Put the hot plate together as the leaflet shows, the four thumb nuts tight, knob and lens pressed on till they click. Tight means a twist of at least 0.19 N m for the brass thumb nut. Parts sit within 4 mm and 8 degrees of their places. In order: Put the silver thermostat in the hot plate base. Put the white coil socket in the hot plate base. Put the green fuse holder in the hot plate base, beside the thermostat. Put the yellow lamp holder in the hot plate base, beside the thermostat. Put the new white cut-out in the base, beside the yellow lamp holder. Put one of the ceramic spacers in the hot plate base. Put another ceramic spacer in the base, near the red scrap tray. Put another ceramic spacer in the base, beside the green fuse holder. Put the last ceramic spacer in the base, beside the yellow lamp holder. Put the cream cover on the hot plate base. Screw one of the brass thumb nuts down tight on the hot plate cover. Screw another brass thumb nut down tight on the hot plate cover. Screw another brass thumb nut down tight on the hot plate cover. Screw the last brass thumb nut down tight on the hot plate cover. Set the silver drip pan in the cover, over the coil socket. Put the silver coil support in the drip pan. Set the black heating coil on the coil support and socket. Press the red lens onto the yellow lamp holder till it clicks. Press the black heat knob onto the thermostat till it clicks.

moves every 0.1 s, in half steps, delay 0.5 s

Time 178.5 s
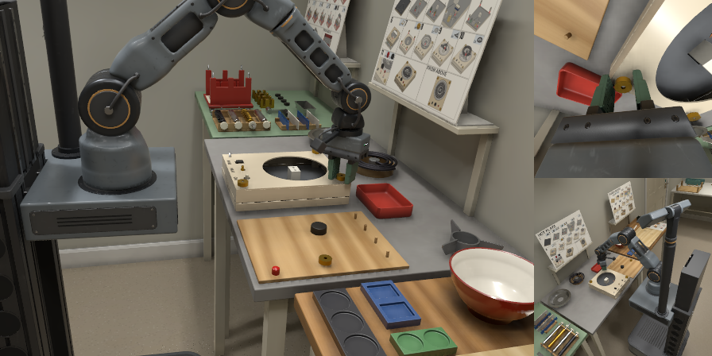C523 R547608509500600499411501546031e481507494

R500500500500384500500
R500500500500384500500
R499500498500382500500
R499500498500382500500
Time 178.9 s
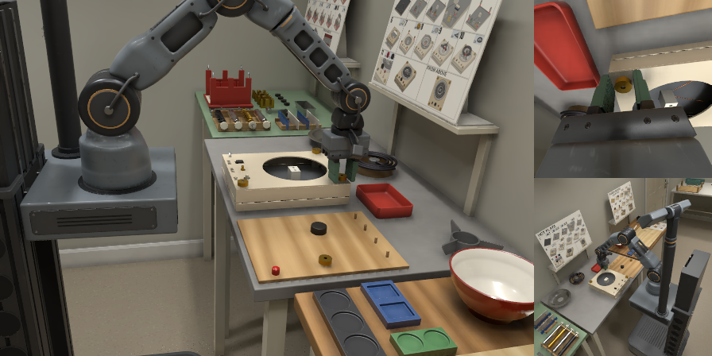C523 R547608509501600500407501463031e481507494

R500500500500382500500
R500500500500382500500
R500500500500382500500
R500500500499382498500
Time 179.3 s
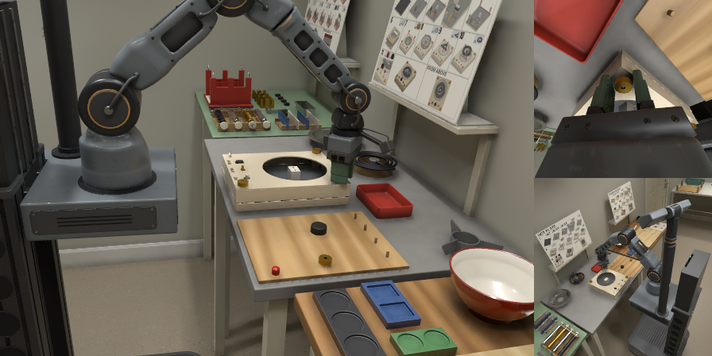C523 R547608509501600500467501406031e481507494

R502500499499382498500
R500500500498384501500
R500500500498384501500
R500500500500382500500
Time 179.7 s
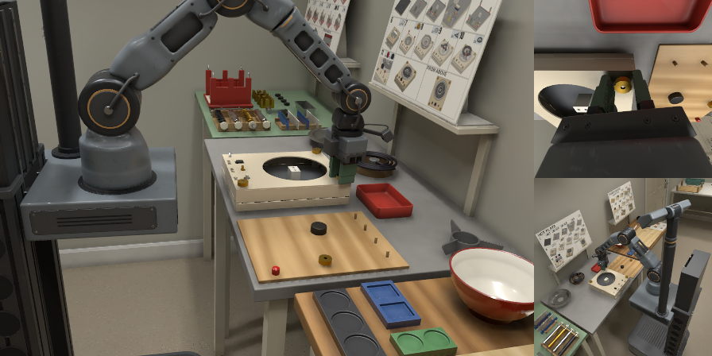C523 R547608509500600501550501414031e481507494

R500500500502408499469
R500500500500454500500
hold
hold
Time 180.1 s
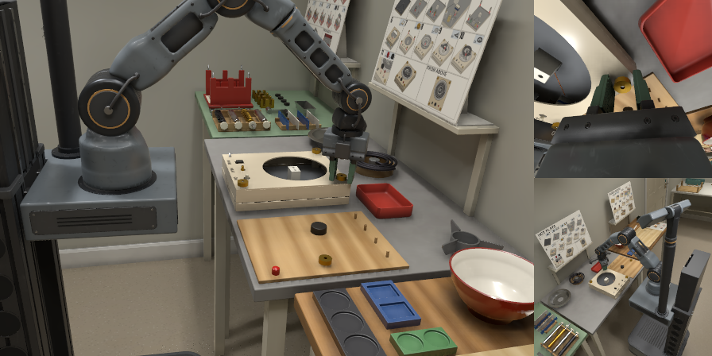C523 R547608508499600500598501481031e481508494

hold
hold
R500500500500526500500
R500500500500570500500
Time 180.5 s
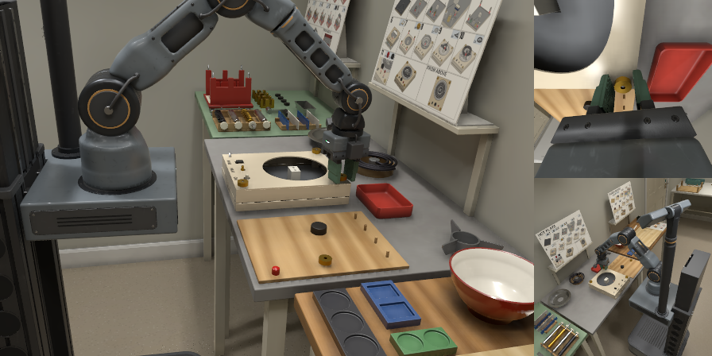C523 R547608508499600500591501542029e481508494

R500500500500604500500
R500500500500616500500
R500500500500618500500
R500500500500618500500
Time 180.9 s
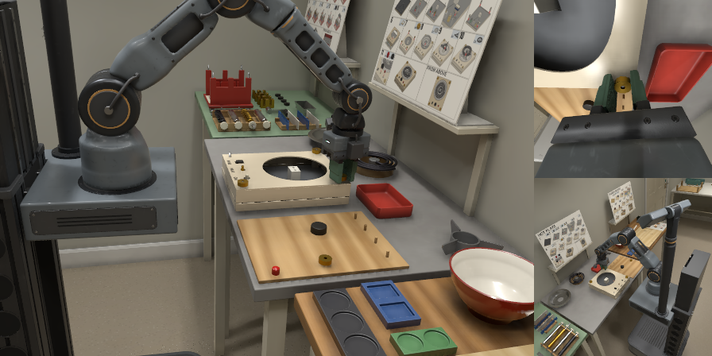C523 R547608508499600500591501541024e481508494

R500500500500618500500
R500500500500618500500
R500500500500618500500
R502500499500618500500
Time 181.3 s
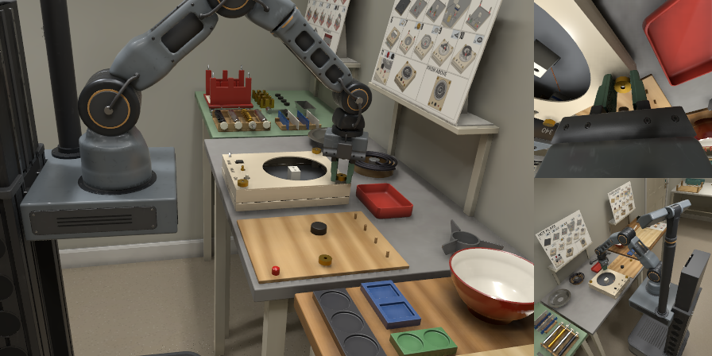C523 R547608508499600500595501469024e481508494

R502500499500616500500
R502498499500616500500
R502498499500618500500
R502498499500618500500
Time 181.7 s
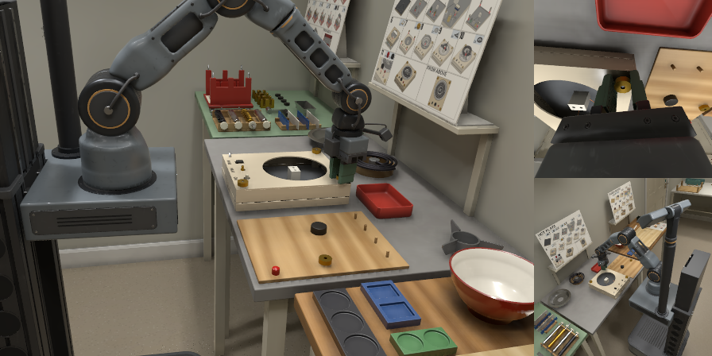C523 R546608508500600501539501408024e481507494

R502498499500618500500
R502498499500618500500
R502498499500618500500
R502498499500618500500
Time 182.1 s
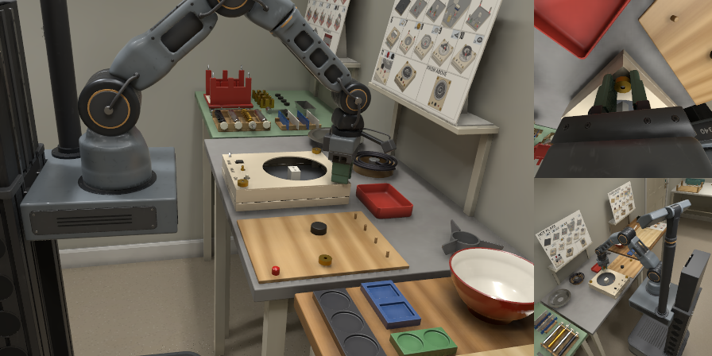C523 R547608509500600501456501410024e481507494

R502498499500618500500
R502498499500618500500
R500498497500618500500
R499498498500618500500
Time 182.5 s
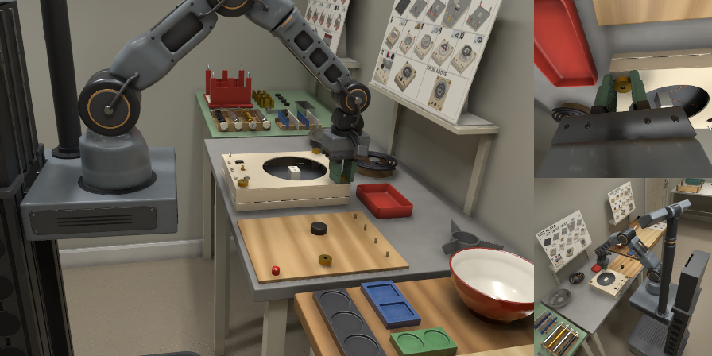C523 R547608509500600500403501475024e481507494

R499498498500592500500
R499498498500546500500
hold
hold
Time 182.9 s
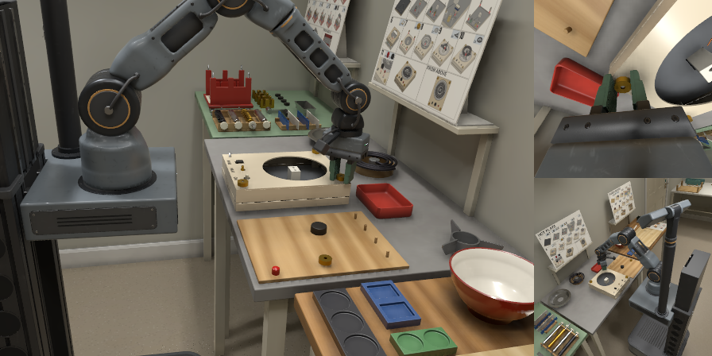C523 R547608509501600500418501557024e481507494

R499498498500500500515
R499498498500498500507
hold
hold
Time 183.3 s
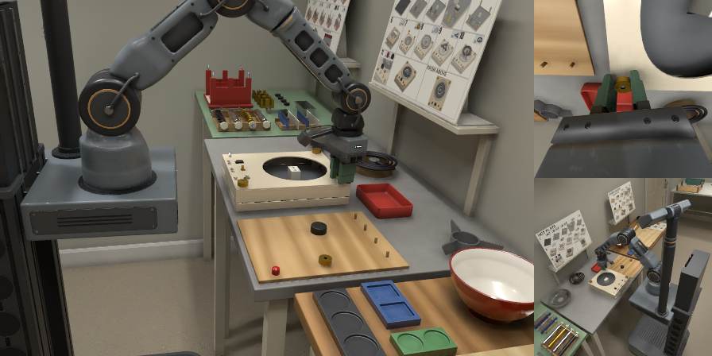C523 R547608509500600499457501590024e481507494

hold
R500500500
R501500502500492500500
R500500500500452500500
R500500500500410500500
R500500500500388500500
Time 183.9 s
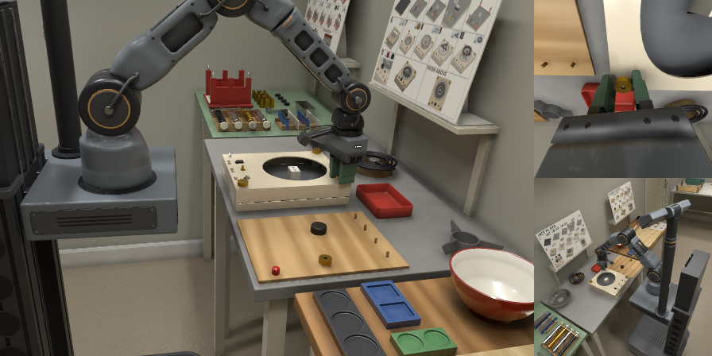C523 R547608508500600499457501590033e481507494

R500500500500384500500
R500500500500382500500
R500500500500382500500
R500500500500382500500
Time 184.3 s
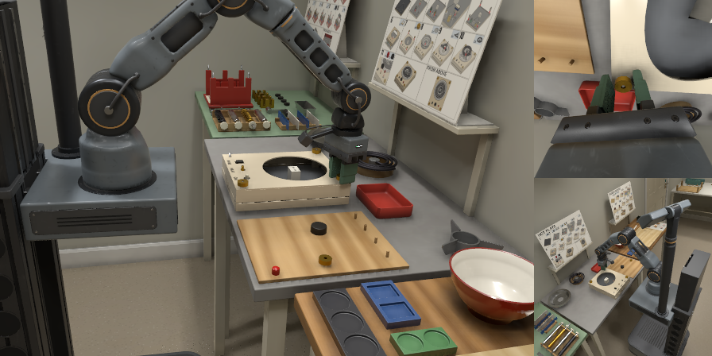C523 R547608508501600499445501584031e481507494

R500500500500382500500
R500500500500382500500
R500500500500382500500
R500500500499382498500
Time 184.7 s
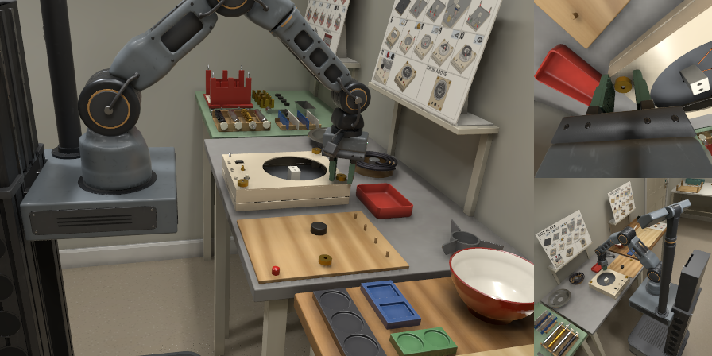C523 R547608508501600500401501516031e481507494

R500500500499384498500
R500500500500384500500
R500500500500382500500
R500500500500382500500
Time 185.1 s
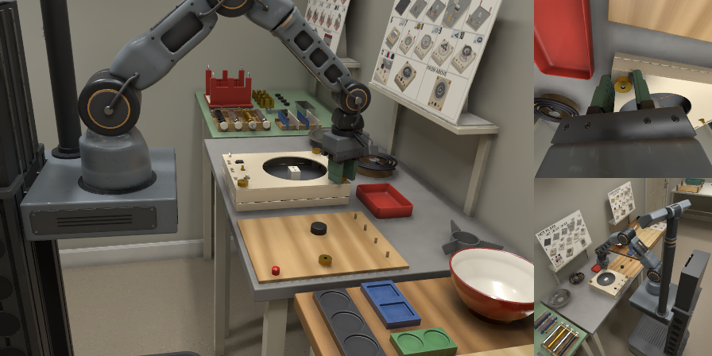C523 R547608509500600500424501435031e481507494

R500498500500382500500
R500500500498382501500
R499500498499382498500
R500500500500382500500
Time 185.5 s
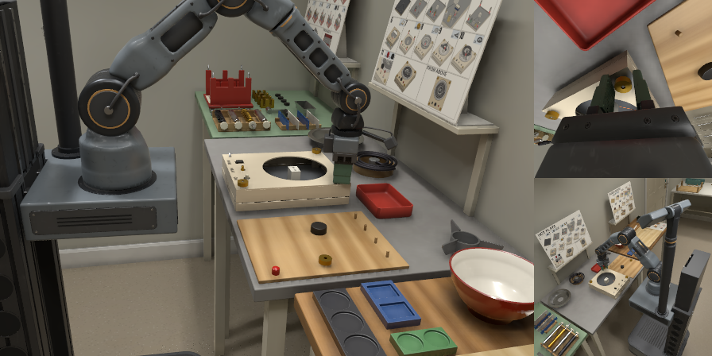C523 R547608509500600501498501400031e481507494

R500500500500384500500
R502500499500384500500
R500500500500390500469
R500500500500430500500
